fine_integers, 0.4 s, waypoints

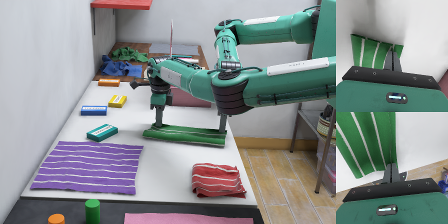R 414 -153 23, 1 -7 -100, -13 -99 6, 2. L 637 -180 23, 0 -7 -100, -13 -99 6, 2. Base. Camera 611 1064 570, 0 -93 -38, -100 -1 4
41427,-15306,2281,30691,-1991,193,179,63730,-17995,2258,30699,-1971,92,208,0,0,0

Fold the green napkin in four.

41371,-14991,4636,30690,-1988,190,432,63763,-17812,4704,30619,-1957,32,343,0,0,2
